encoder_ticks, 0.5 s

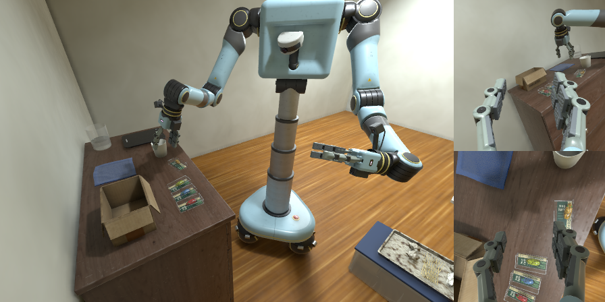R joints 21 21 90 -3 -109 -70, 475 -466 136, 2 -40 -92, -88 43 -20, 64. L joints 30 7 50 107 -87 58, 559 85 217, 17 -97 18, -91 -22 -35, 64. Torso joints 563. Camera 1094 -26 514, -83 -24 -50, -26 96 -4
2292,2289,3078,2008,811,1248,64,2387,2123,2617,3268,1062,2702,64,563

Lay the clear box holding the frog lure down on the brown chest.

2297,2291,3084,2014,821,1250,64,2387,2123,2617,3268,1062,2703,64,563
